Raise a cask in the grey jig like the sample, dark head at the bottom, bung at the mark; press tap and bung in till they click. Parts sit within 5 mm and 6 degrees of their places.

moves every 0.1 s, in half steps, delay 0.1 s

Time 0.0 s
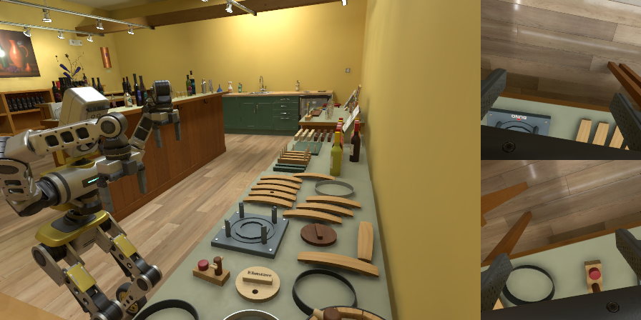C519 R418586422500600500543500590110e348547420 L427569518500600500543500590110e399537580

hold
R500496500 L500496500
R500488500e500488500 L500488500e500488500
R500478500e500476500 L500478500e500476500
R500468500e498466499 L500468500e500466500
R500458500e500462500 L500460500e500460500
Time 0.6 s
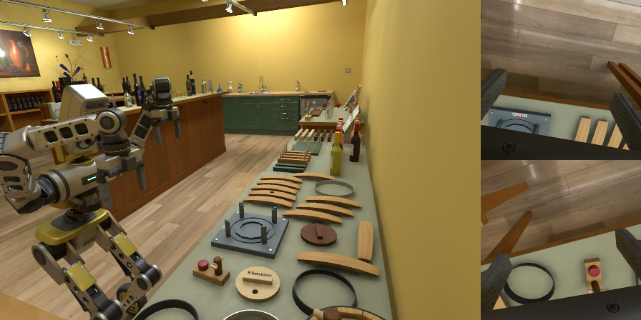C519 R418580422500600500543500590110e348543420 L427563518500600500543500590110e399532580

R500448500e501456503 L500450500e499456497
R500448500e503456503 L500446500e500456496
R500454500e501458503 L500454500e501458498
R500460500e500460500 L500460500e500460500
R500464500e498460499 L500464500e500460500
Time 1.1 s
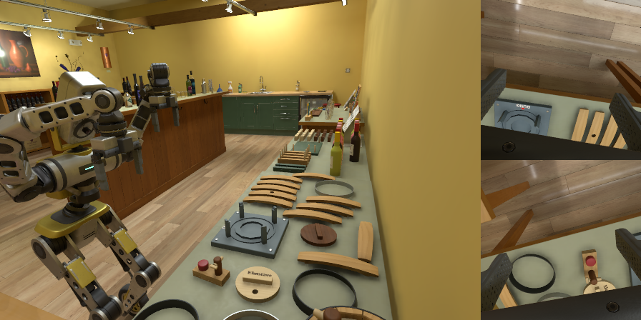C519 R418568422500600500543500590110e348531421 L427551518500600500543500590110e399521580

R500462500e500460500 L500460500e500460500
R500460500e500460500 L500462500e500460500
R500458500e500460500 L500460500e500460500
R500462500e501460498 L500462500e500460500
R500462500e500460500 L500460500e500460500
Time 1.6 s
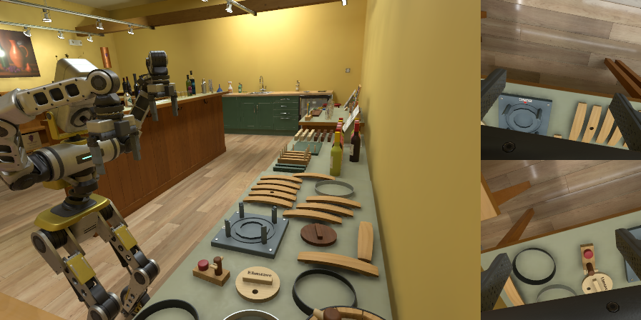C519 R418557422500600500543500590110e348520420 L427540518500600500543500590110e399510580

R500464500e500460500 L500462500e502460501
R500458500e500460500 L500458500e500460500
R500458500e500460500 L500460500e500460500
R500462500e501460498 L500462500e500460500
R500462500e500460500 L500460500e500460500
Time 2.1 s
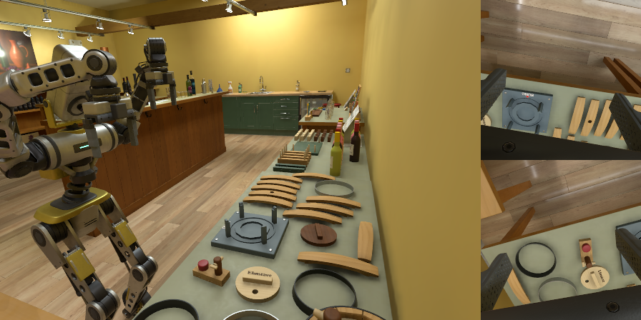C519 R418547422500600500543500590110e348509420 L427529518500600500543500590110e399499580

R500460500e500460500 L500460500e500460500
R500460500e500460500 L500460500e500460500
R500464500e499460497 L500466500e501460503
R500474500e498462495 L500474500e502462505
R500486500e499476497 L500486500e500476504
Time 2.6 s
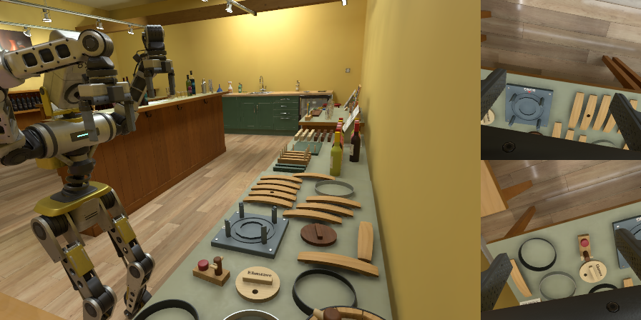C519 R418537422500600500544500590110e348498420 L427520518500600500543500590110e399488580

hold
hold
hold
hold
hold
B503500502
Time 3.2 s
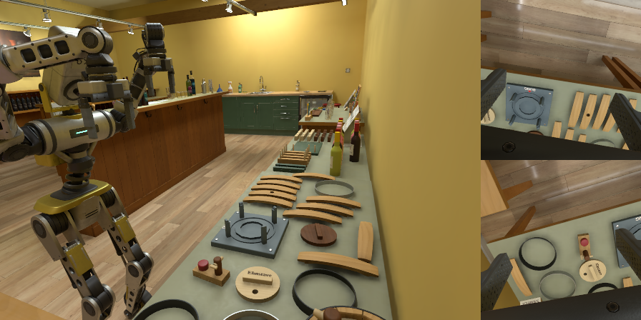C519 R418536422500600500543500590110e347498420 L427519518500600500543500590110e399487580

B511500510
B524500521
R506502500 B538501532
L506502500 B549502541
B557503548
